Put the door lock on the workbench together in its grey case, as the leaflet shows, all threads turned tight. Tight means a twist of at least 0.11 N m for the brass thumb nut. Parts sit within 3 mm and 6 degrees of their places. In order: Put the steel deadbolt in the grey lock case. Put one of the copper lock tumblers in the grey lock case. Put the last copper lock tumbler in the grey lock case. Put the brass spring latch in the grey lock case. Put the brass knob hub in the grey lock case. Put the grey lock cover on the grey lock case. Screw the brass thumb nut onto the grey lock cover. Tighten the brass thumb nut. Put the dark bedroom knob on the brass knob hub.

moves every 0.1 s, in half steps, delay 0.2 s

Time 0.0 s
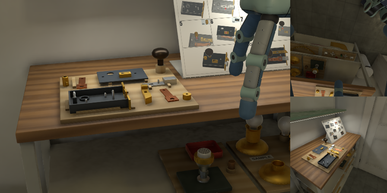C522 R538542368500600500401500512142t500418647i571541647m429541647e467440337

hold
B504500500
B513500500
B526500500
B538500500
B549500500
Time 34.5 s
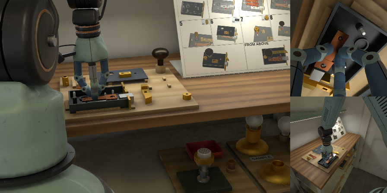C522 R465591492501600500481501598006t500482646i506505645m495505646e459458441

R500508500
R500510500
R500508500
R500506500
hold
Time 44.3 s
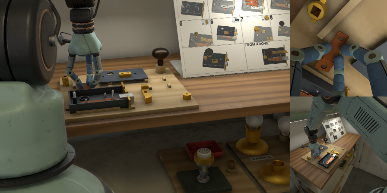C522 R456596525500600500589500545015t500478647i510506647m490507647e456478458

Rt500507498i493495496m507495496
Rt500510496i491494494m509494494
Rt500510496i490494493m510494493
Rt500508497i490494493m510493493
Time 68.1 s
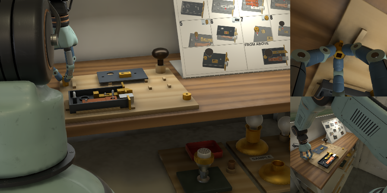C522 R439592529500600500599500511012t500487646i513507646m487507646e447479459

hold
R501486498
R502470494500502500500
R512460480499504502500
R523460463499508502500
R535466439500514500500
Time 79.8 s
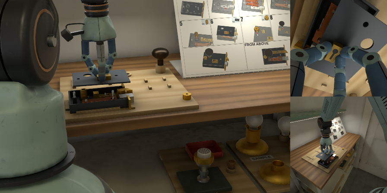C522 R469579499500600500482500598011t500479649i506507646m493507647e461455438

R493510479
R494512484
R497514489
R499512496
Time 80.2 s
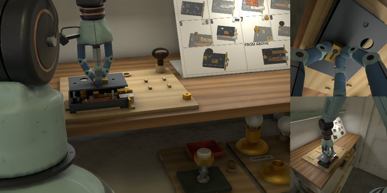C522 R467581493500600501481499598011t500479649i506507646m493507647e460453435

R498508499
R500506500
R501504498501500498500
R501504498
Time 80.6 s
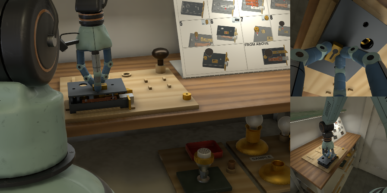C522 R467584492500600501481499598011t500479649i506507646m493507647e460454437

R498502499
R500500500
hold
hold
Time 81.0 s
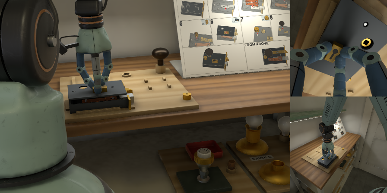C522 R467585492501600501481500598011t500479649i506507646m493507647e460455438

hold
R500504500
R500510500
R500510500
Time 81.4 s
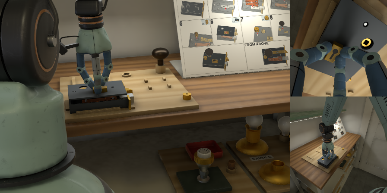C522 R467585492501600501481500598011t500479649i506507646m493507647e460455438

R500506500
R501504498
R501502498
hold
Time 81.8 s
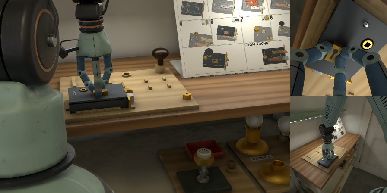C522 R467588492501600501481500598011t500479649i506507646m493507647e460456439

hold
Rt500491498i507504500m493504500
Rt500492497
Rt500492497i507504500m493504500
Rt500488498i507504500m493504500
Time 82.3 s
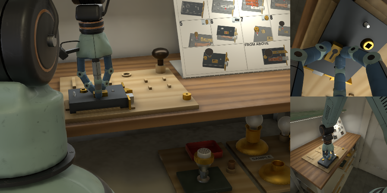C522 R467588492501600501481500598015t500476648i508508646m492508646e460456439

R500504500t500491500i502500500m498500500
Rt500496501i500498501m500498501
Rt500502501i499497501m502497501
Ri499497500m501497500
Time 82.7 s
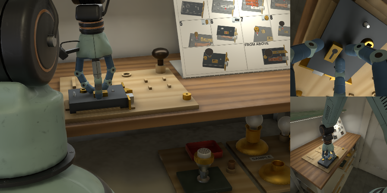C522 R467589492501600501481499598033t500464646i515511646m485511646e460456439

hold
Rt500501500
hold
Rm501498499
R500496500t500506500i505503500m495503500
R502480501500498500500t500502499i503501499m497501499
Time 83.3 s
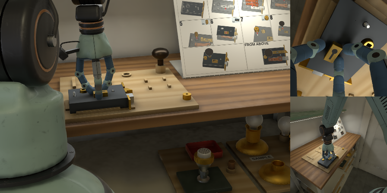C522 R467589492501600501481499598027t500467647i514508647m486508647e460457440

R510466501500492500500t500506498i498498497m502499497
R535466501500480500500t500508497i490494495m509494495
R561476506500468500500t500504501i503502501m497502501
R582488510500454500500
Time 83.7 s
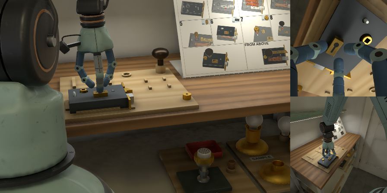C522 R469584492501600501476499597025t500472646i515508645m486509645e460455437

R595498509498442499500t500501502
R603506509498430499500
R605508510498424499500
R603512509500424500500t500501500
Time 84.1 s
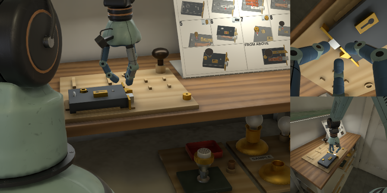C522 R490582494500600500437500577028t500477647i518511646m482511646e470456437

R597514508500430500500t500501500m499500500
R587516507501438498500
R577516506501446498500
R564516507501458498500
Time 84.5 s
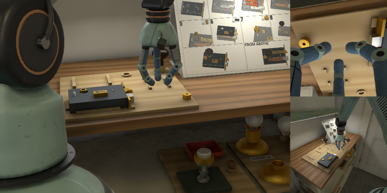C522 R509584496499600500408499540028t500478647i519511646m481511647e478461440

R557518505501468498500
R540522505501478498500
R526522503500486500500
R512514501
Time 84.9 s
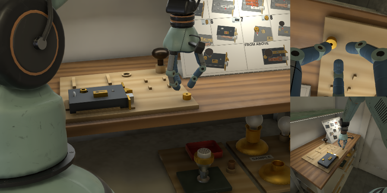C522 R523589497500600500401500511028t500478647i519511646m481511647e487469443

hold
hold
hold
R500500500
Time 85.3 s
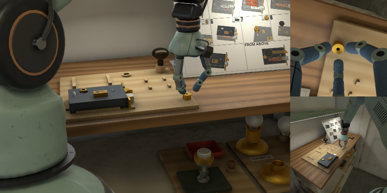C522 R525590497499600500400499508028t500478647i519511646m481511647e489470444

R502504501
R501512502
R501518502
R499518502
R499514502
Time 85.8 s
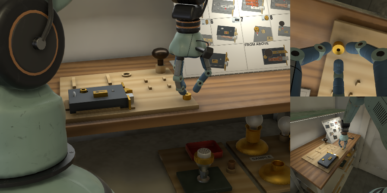C522 R525592497500600500400500508028t500478647i519511646m481511647e489471444

R500512500
R500508500
hold
R500500500
